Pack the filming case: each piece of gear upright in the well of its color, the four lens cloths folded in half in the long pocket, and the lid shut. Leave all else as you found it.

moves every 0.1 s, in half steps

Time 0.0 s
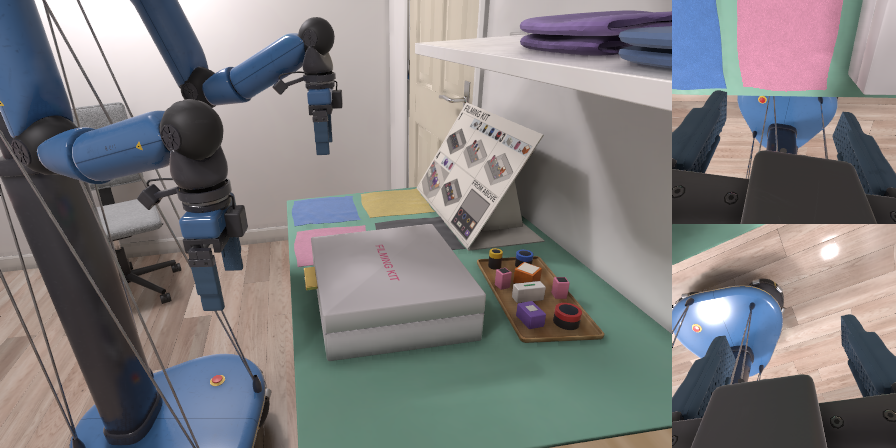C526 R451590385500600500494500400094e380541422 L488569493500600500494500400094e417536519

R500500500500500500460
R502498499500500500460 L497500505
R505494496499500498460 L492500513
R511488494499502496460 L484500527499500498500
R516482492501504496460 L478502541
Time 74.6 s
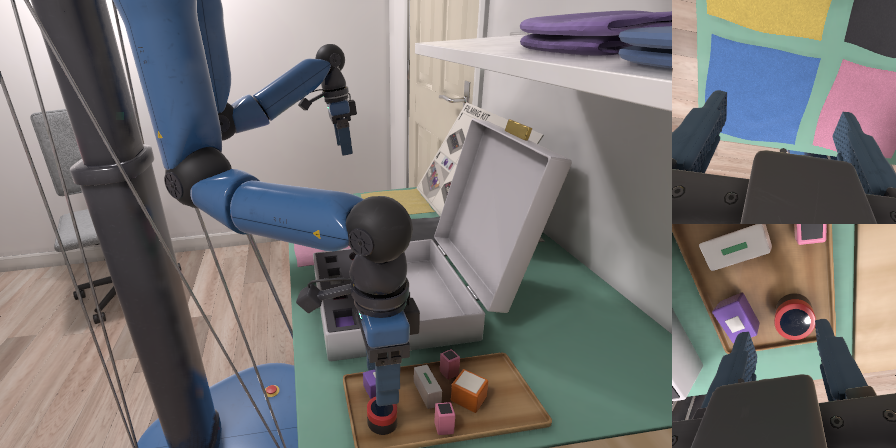C526 R506616358500600500512500401053e443554407 L500584541511599501511500401094e424554513

R500512484
hold
hold
hold
hold
R500504500
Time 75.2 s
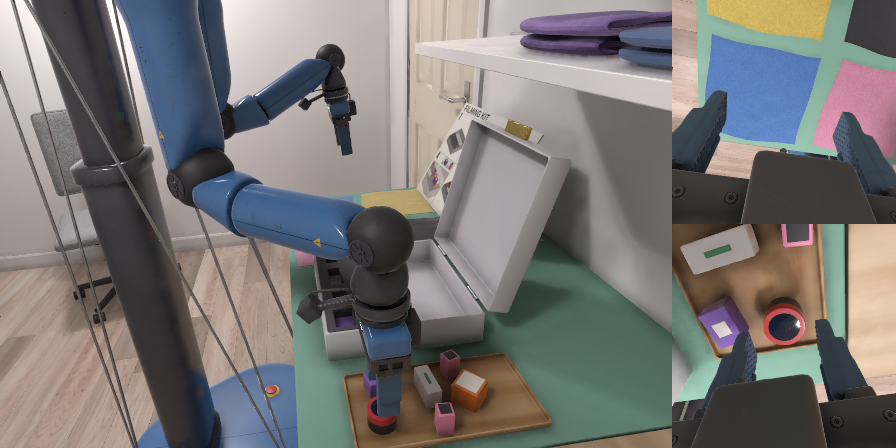C526 R506618356500600500511500401053e444554406 L500584541511599501511500401094e424554513

R498510500
R496518501500502500500
R494524501
R496526501
R498526500
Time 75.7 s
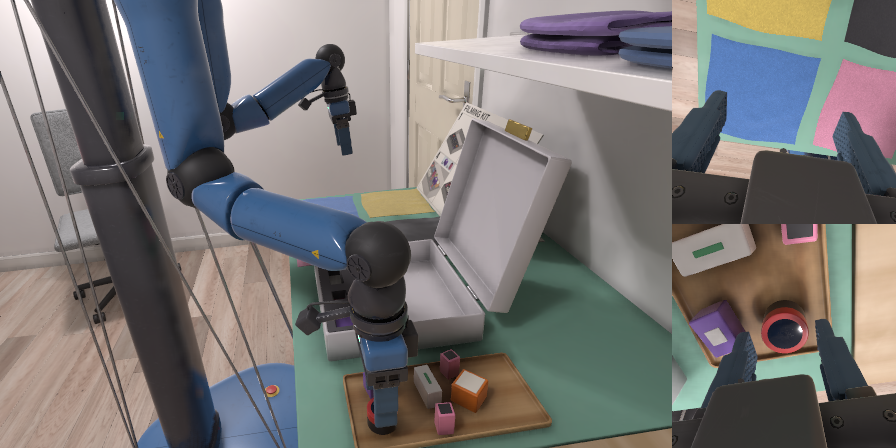C526 R505623356500600500511500401053e444554406 L500584541511599501511500401094e424554513

R500520500
R500514500
R500506500
hold
hold
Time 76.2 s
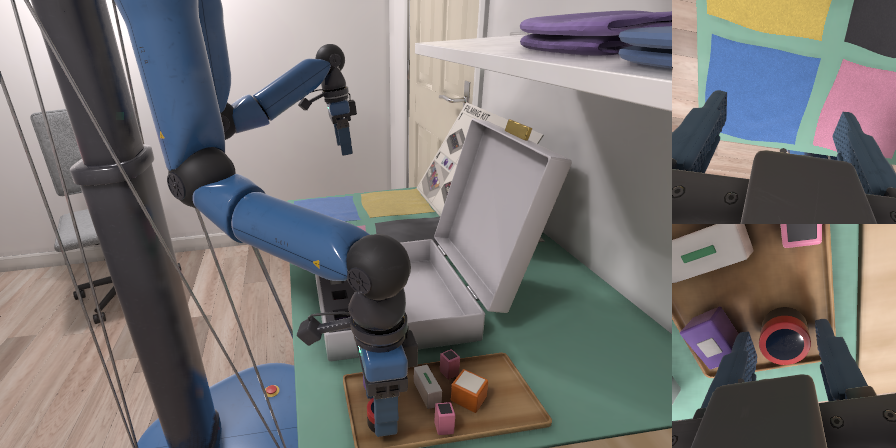C526 R505626356500600500511500401053e444554406 L500584541511599501511500401094e424553513

R500500500500500500496
hold
hold
R500498500500500500496
hold
R500500500500500500496
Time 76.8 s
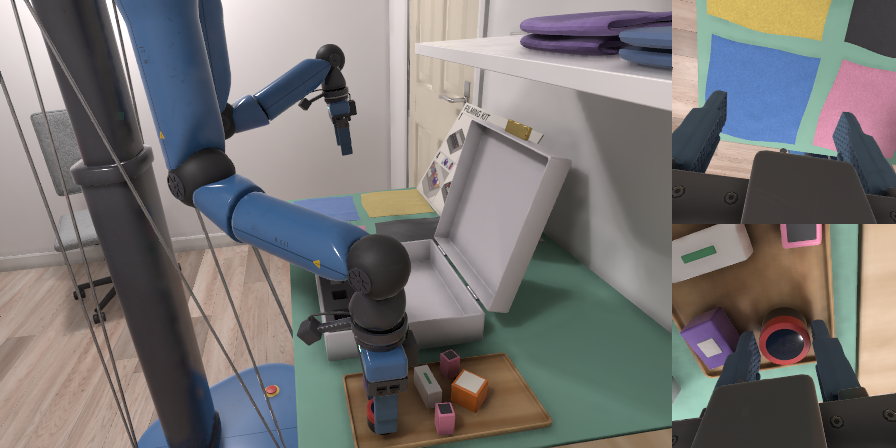C526 R505626356500600500511500401047e444554406 L500584541511599501511500401094e424554513

hold
R500500500500500500496
hold
R500500500500500500496
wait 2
R500494500
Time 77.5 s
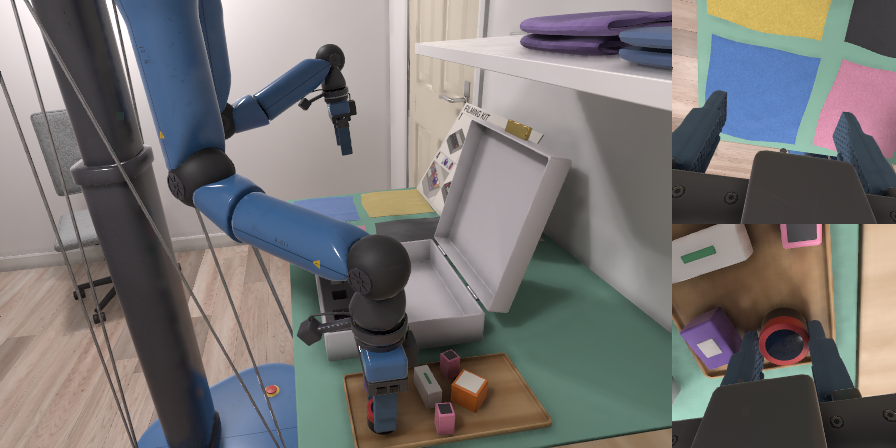C526 R505626356500600500511500401041e444554405 L500584541511599501511500401094e424553513

R500486500
R498480500
R498476500
R500468500
R500460502
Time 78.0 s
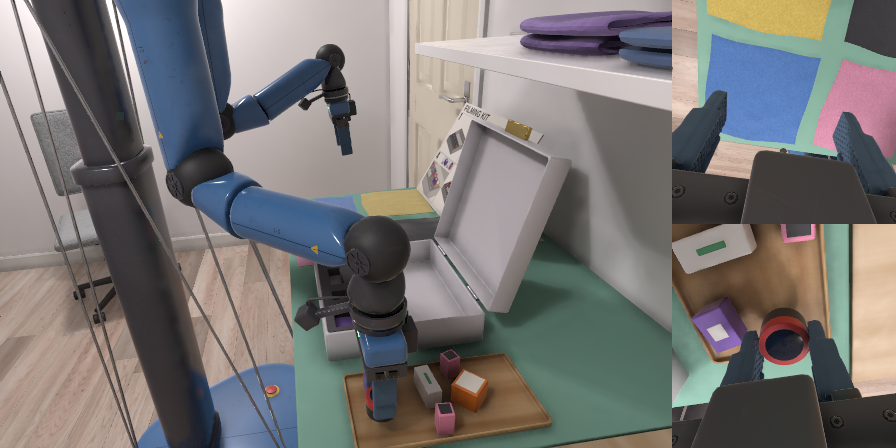C526 R505620356500600500511500401041e443554406 L500584541511599501511500401094e424554513

R501454508
R500450516
R499448535
R500452553
R504464566
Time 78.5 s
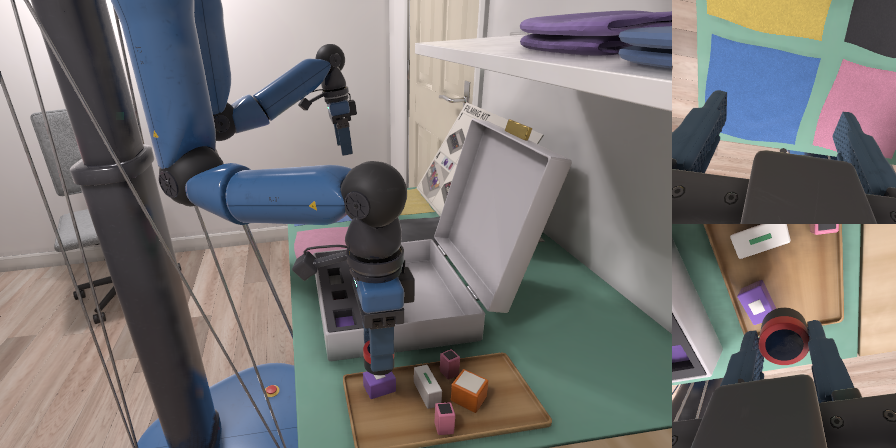C526 R505607364500600499511499401041e439554409 L500584541510599501511500401094e424554513

R509476573
R514486579
R516494582
R516498582
R514500583
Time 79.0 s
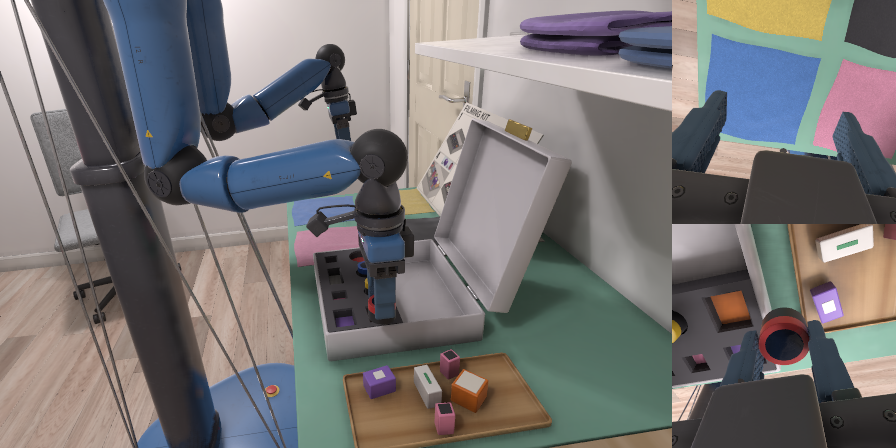C526 R509603388500600499511499401041e433553410 L500584541510599501511500401094e424554513

R507500586
R501500585
R494500584
R490502584
R490502584
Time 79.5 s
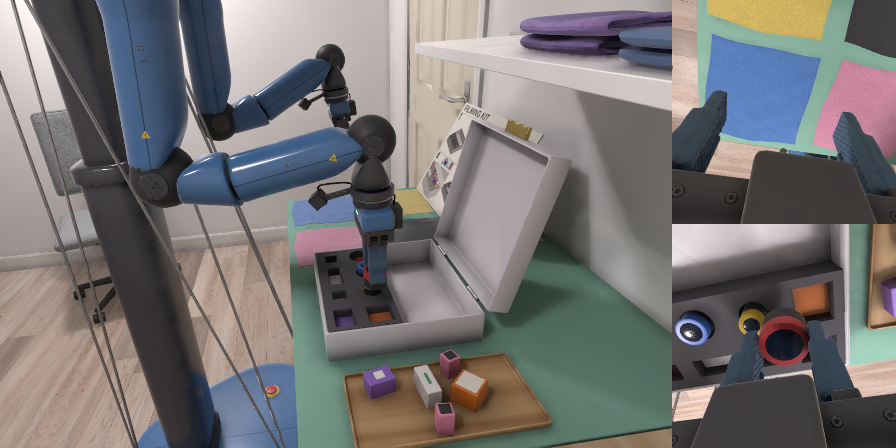C526 R508604411500600499511499401041e429553407 L500584541511599501511500401094e424554513

R491502586
R491502586
R492502582
R492502580
R493502576
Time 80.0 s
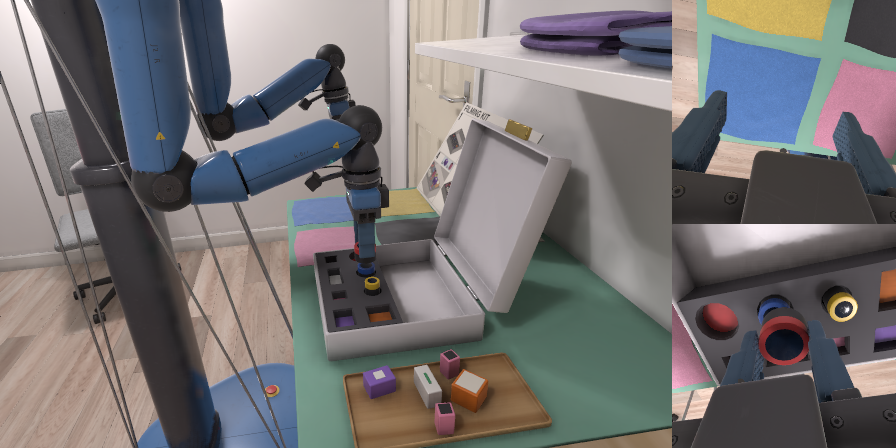C526 R505604434500600499511499401041e431553404 L500584541510599501511500401094e424554513

R494502568
R495504559
R497510549
R498516539
R498516529
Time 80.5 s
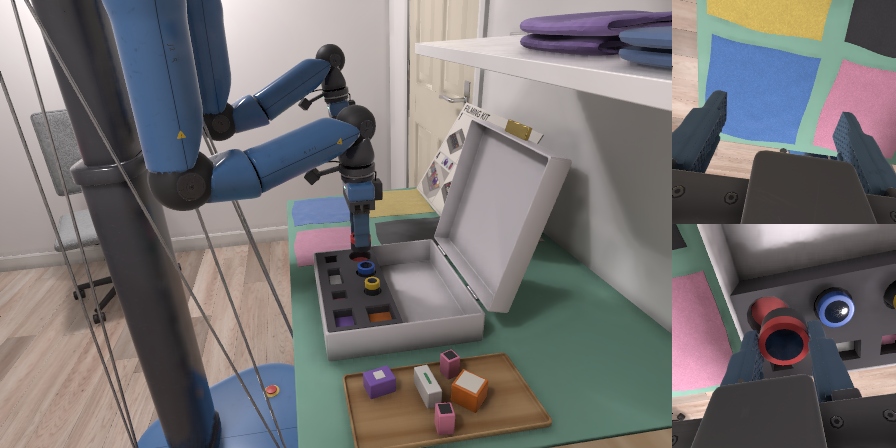C526 R504607447500600500511500401041e437553405 L500584541511599501511500401094e424554513

R499516520
R500514514
R500508512
hold
R500500502
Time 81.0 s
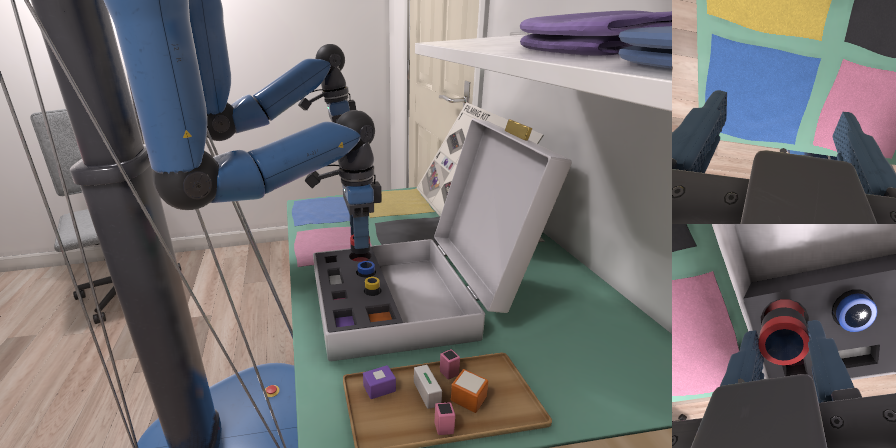C526 R504609451500600500511500401041e438554405 L500584541511599501511500401094e424554513

R500500500
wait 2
R500500500
R500502500
R500502500
R500502498
R498504498
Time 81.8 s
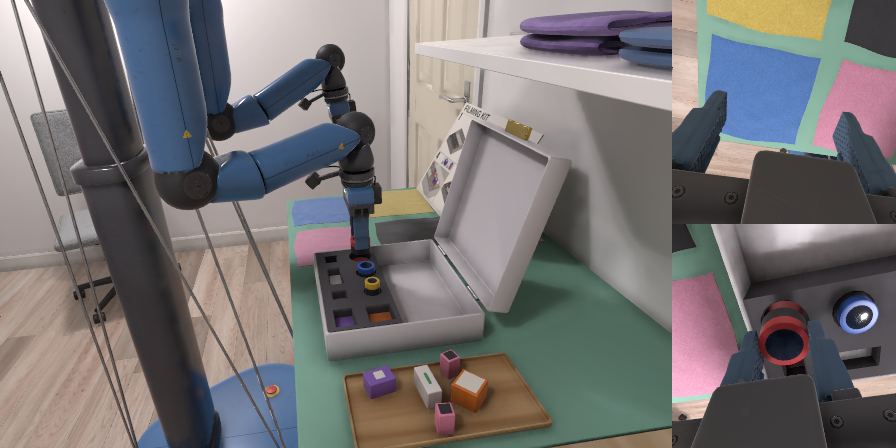C526 R504610451500600500511500401041e438554405 L500584541511599501511500401094e424554513

R498508500
R498508500
R500508500
R500510500
R500510500
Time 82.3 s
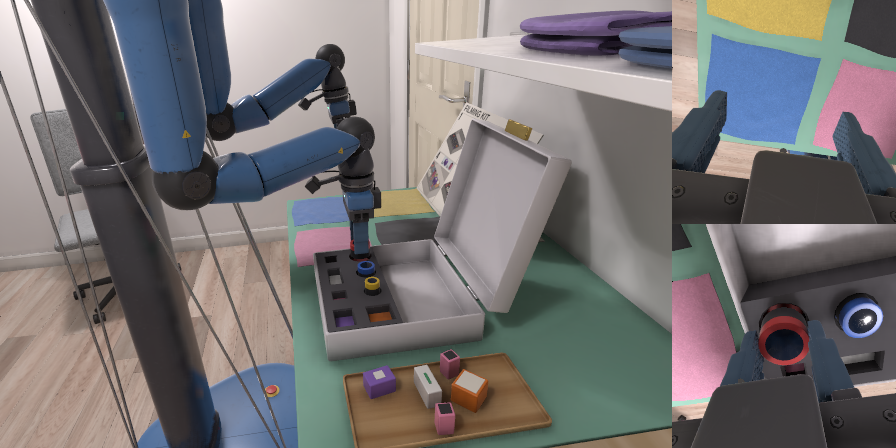C526 R504613450500600500511500401041e438554405 L500584541511599501511500401094e424554513

R498508500
R498508500
R500510498
R500510498
R500510500
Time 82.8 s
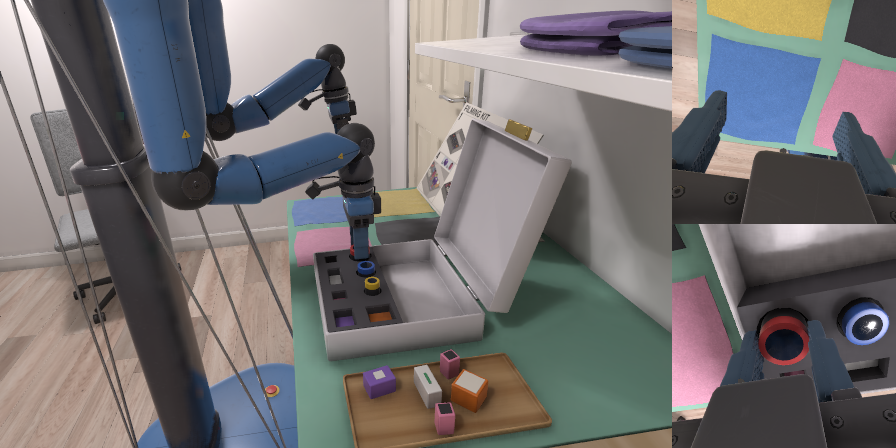C526 R504615450500600500511500401041e438554405 L500584541511599501511500401094e424554513

R500508500
R500508500
R500508500
R500506500
R500500500
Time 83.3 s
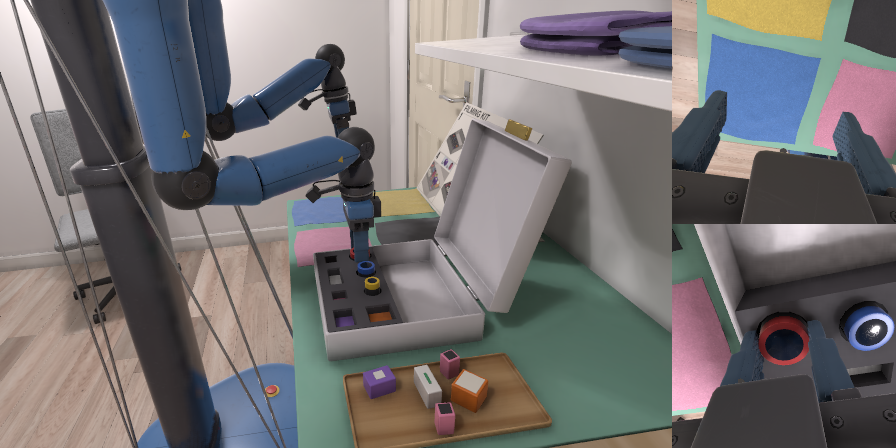C526 R504617450500600500511500401041e438554405 L500584541511599501511500401094e424553513

hold
hold
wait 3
R500500500500500500513
hold
hold
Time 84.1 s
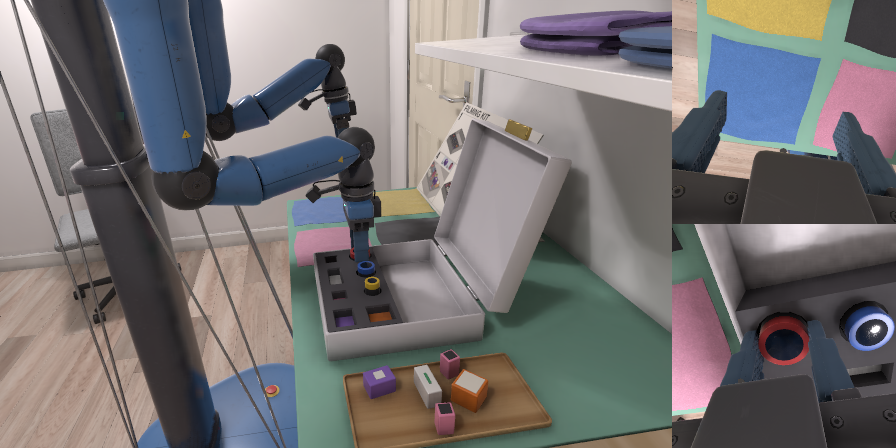C526 R504617450500600500511500401041e438554405 L500584541511599501511500401094e424554513

hold
hold
hold
hold
hold
R500492500
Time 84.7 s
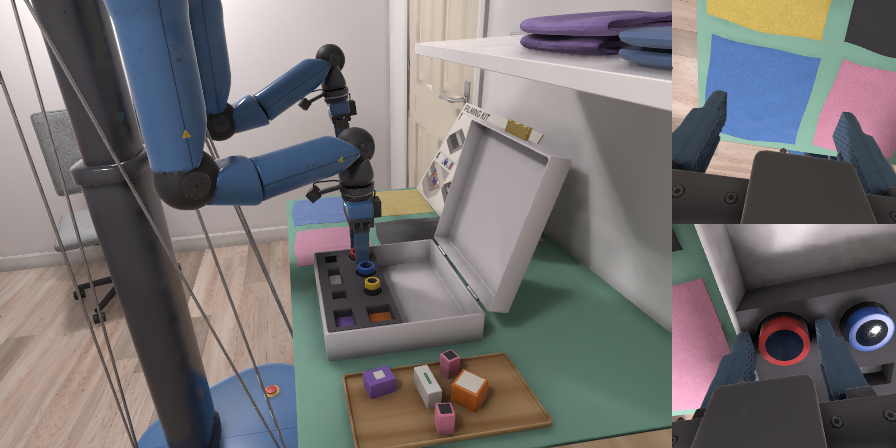C526 R504617450500600500511500401054e438554405 L500584541511599501511500401094e424554513

R500484500
R500476498
R501470492
R504468475
R508468458500498500500
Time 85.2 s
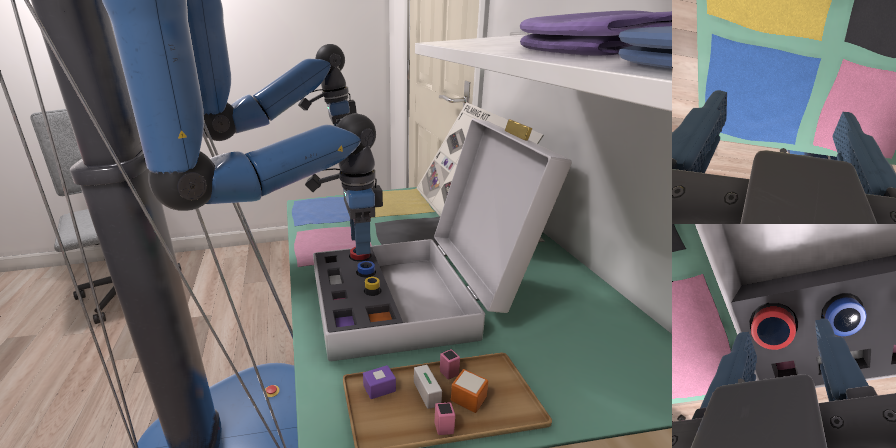C526 R505609447500600500511500401054e437554405 L500585541511599501511500401094e424554513

R513476441
R517488427498498500510
R520496416498498500500
R521502412500498500500
R521502410500498500500
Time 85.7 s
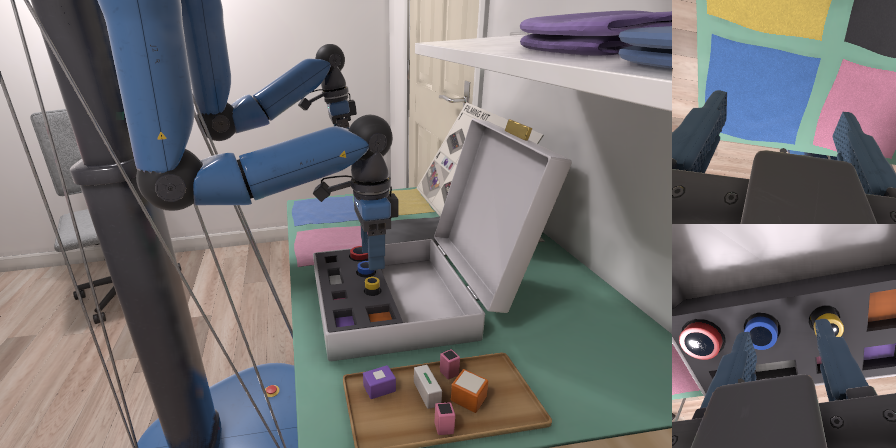C526 R510607425500600501513501401061e433553405 L500584541511599501511500401094e424554513

R521502410498496498500
R521502410
R522504408498498500500
R523504410498498500500
R521502410
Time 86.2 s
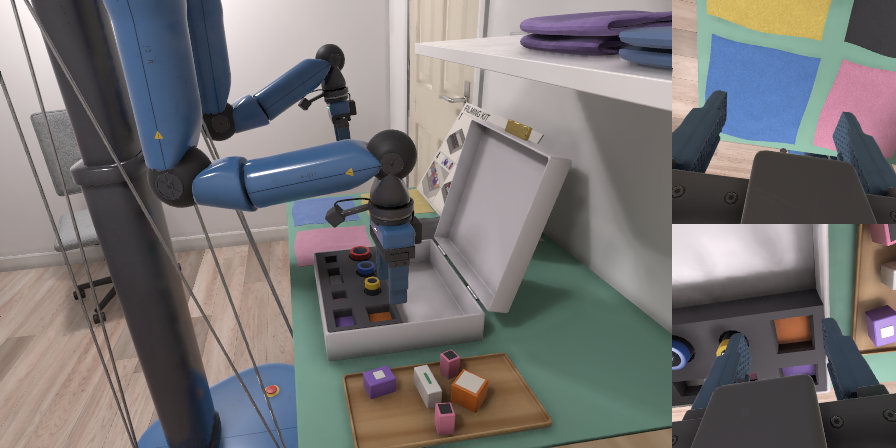C526 R515608400500600501515501401064e435553408 L500584541511599501511500401094e424554513

R522502408498496498500
R521504410
R520510416498498500500
R519516422498498500500
R518524433
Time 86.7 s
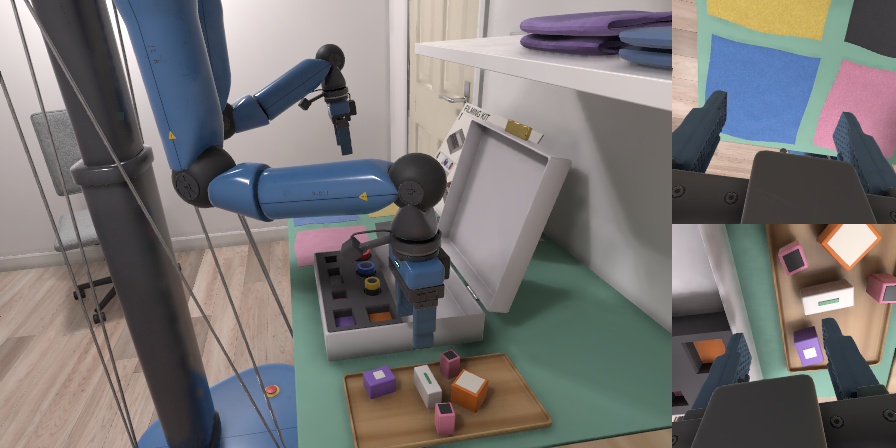C526 R520610379500600501518501402064e445554406 L500584541511599501511500401094e424554513

R514528445
R510524460
R508520471
R505514479
R502510486
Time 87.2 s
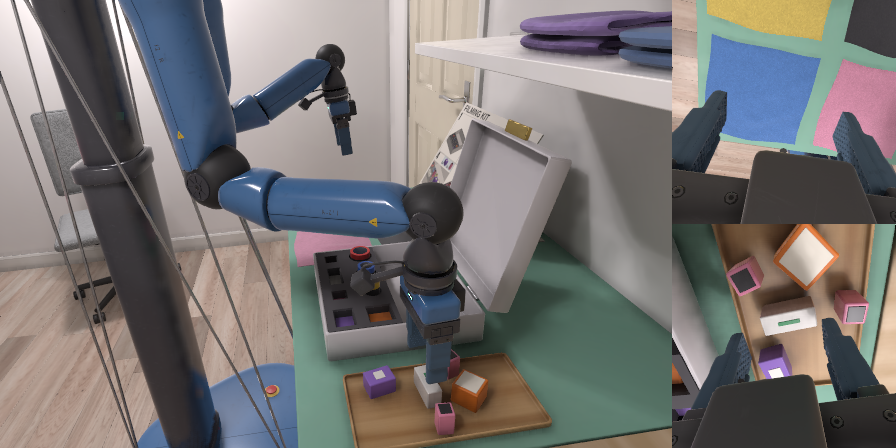C526 R523617368500600500518500402064e451553403 L500584541511599501511500401094e424554513

R501504492
R502500498
hold
hold
R500504500500498500500
R500512500
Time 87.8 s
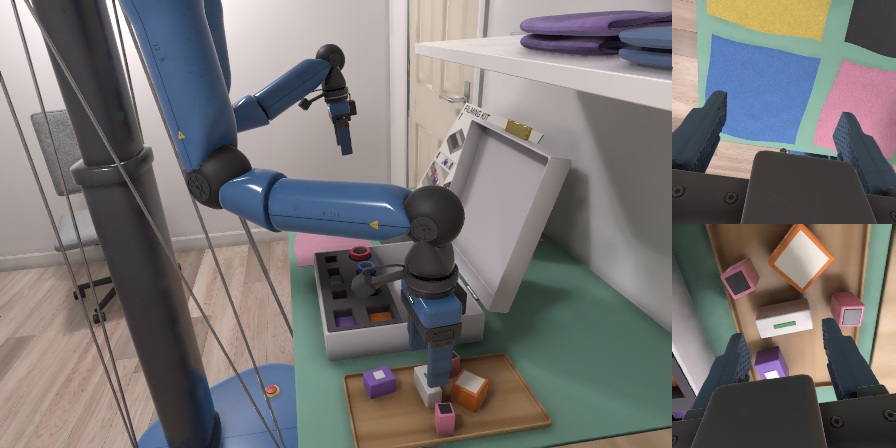C526 R523617368500600500518500402064e451553403 L500584541511599501511500401094e424553513

R500520500500498500500
R500526500500496500500
R500528500
R500526500
R498522500
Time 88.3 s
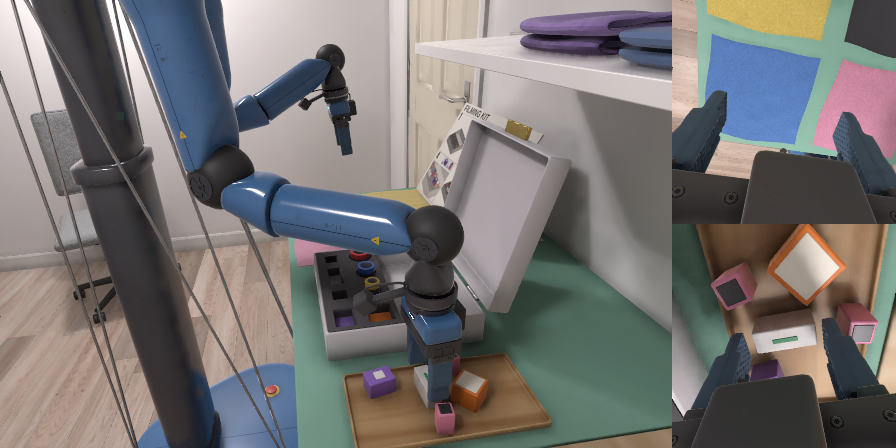C526 R523624368500600500520500402064e452553402 L500584541511599501511500401094e424554513

R498514500
R500506500
hold
hold
R498500500500500500496
hold
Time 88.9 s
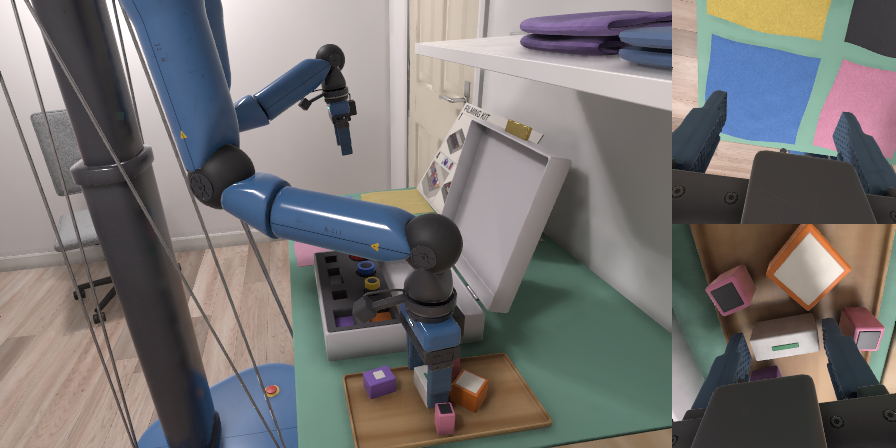C526 R523626368500600500520500402064e452553402 L500584541511599501511500401094e424554513

hold
hold
R500500500500500500496
hold
R500498500500500500496
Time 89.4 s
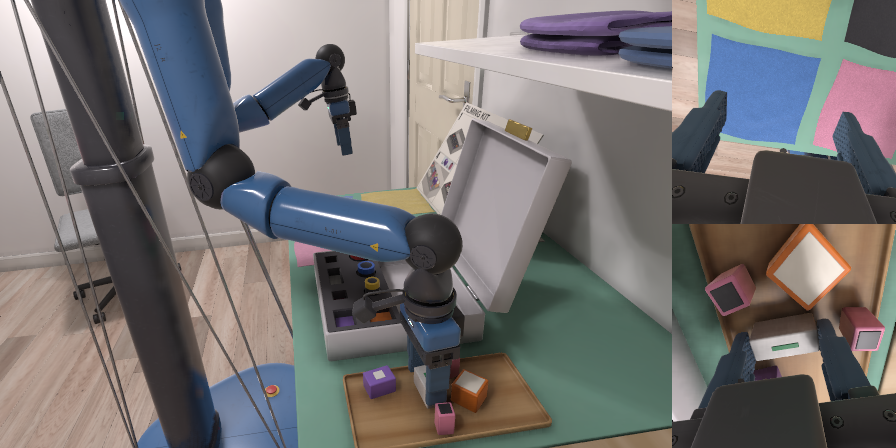C526 R523626368500600500520500402054e452553402 L500584541511599501511500401094e424554513

hold
R500500500500500500496
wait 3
R500492500
R500486500
R500478500
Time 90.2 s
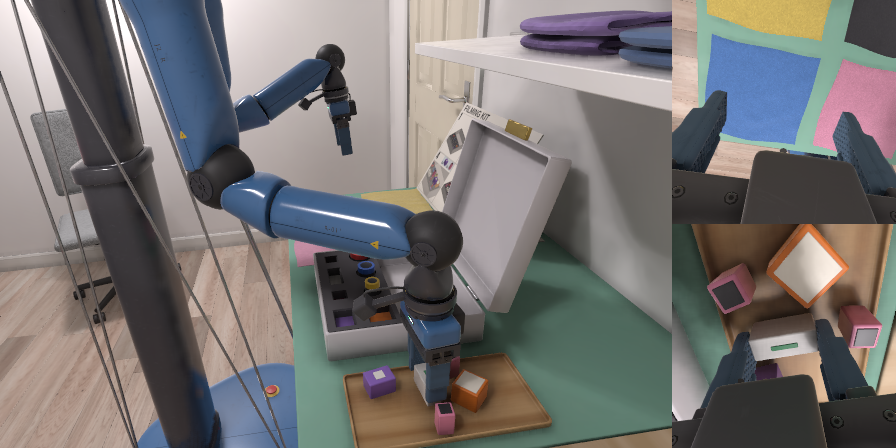C526 R523625368500600500520500402053e452553402 L500584541511599501511500401094e424554513

R500472500
R498462500
R498454502
R496446511
R489442524
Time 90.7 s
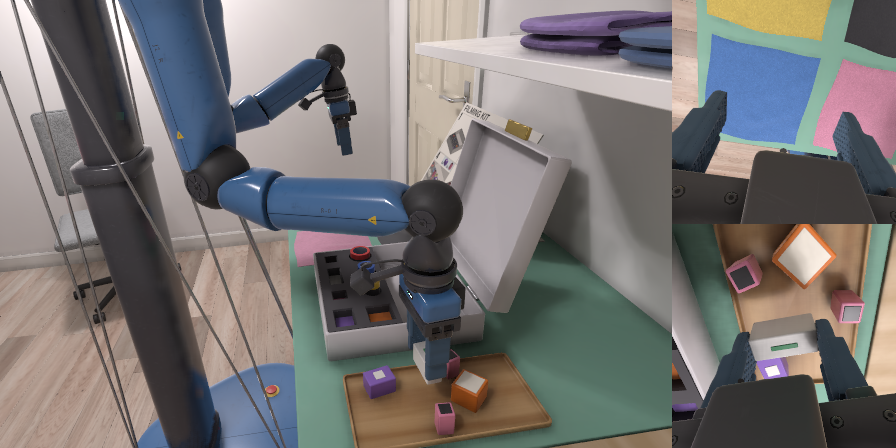C526 R523614369500600500520500402053e450553403 L500584541511599501511500401094e424554513

R480448539500502502500
R472458555
R465474566500502500500
R462490572500504500500
R462498572
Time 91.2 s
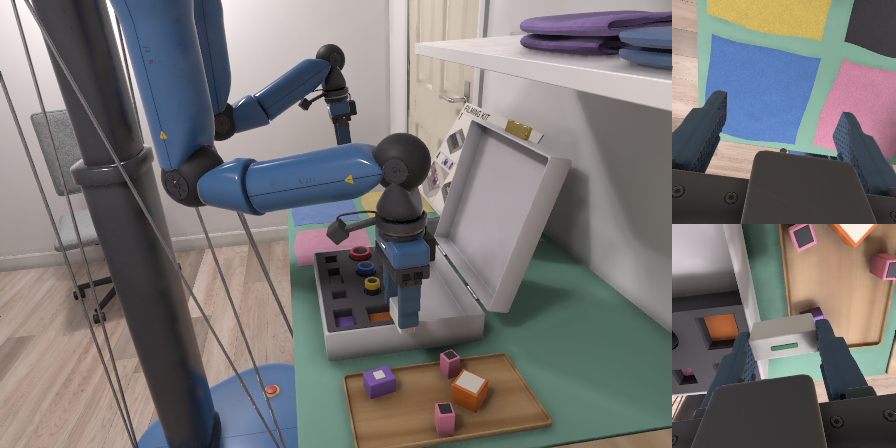C526 R515604384500600499518499402053e439554408 L500584541510599501511500401094e424554513

R462500572502502500500
R462500572502504500500
R462500572
R463502574502502500500
R463502574502504500500
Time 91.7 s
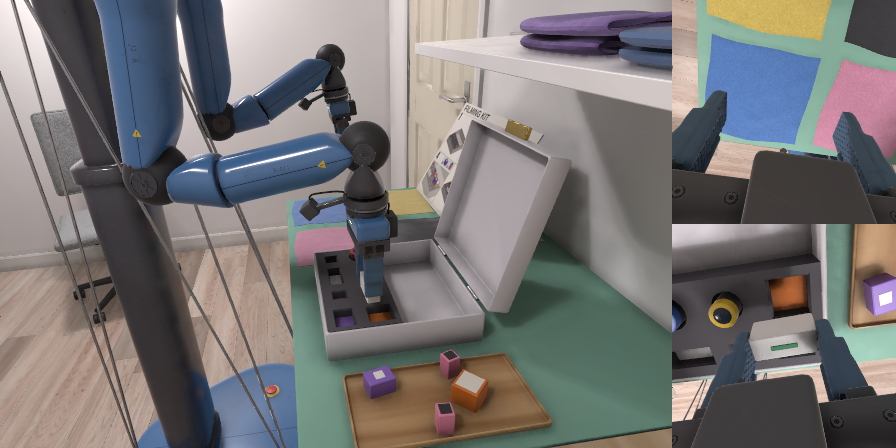C526 R505604402500600499516499401053e425552408 L500584541510599501511500401094e424554513

R462500572
R464500572502502500500
R466500568502502500500
R469502561502504502500
R474506553
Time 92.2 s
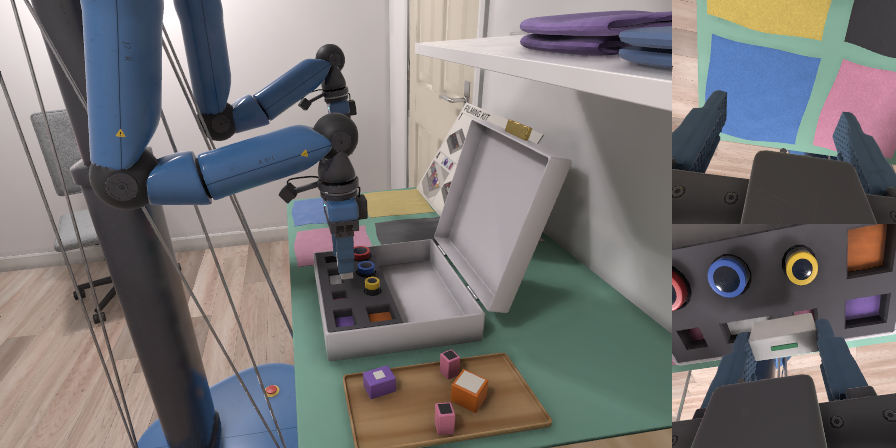C526 R495604421500600499513499401053e418550400 L500584541511599501511500401094e424554513

R478512544
R485516533
R489518522
R492516515500500500500
R496510511
